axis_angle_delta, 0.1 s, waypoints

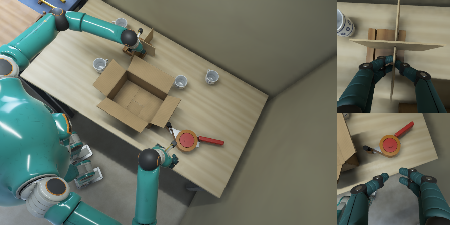R 483 -292 980, 41 0 -91, 25 -96 12, 22, tips 0 -20 146, 12 19 146, -12 19 146. L 624 283 848, 28 24 -93, 54 -84 -6, 0, tips 0 10 145, 12 -7 146, -12 -7 146. Base. Camera 322 -362 1991, 23 22 -95, 87 -47 11

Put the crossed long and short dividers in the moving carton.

right position: 0.0 0.0 0.1; gripper: 2.2; thumb: 0.0 0.0 0.0; index: 0.0 -0.1 0.1; middle: 0.0 -0.1 0.1
left position: 0.0 0.0 2.0; thumb: 0.0 -1.4 -0.7; index: 0.0 1.1 -0.4; middle: 0.0 1.1 -0.4
base: 0.0 0.0 0.0
